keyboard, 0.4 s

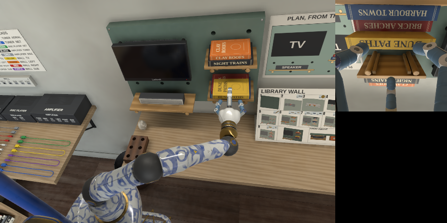R 136 784 758, 20 1 98, -86 -49 17, 80, tips 0 -48 146, 41 24 147, -41 24 146. Base. Camera 1186, -13 73 67, 98 18 0

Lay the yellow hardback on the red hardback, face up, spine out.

> d4 r1 w18 q1
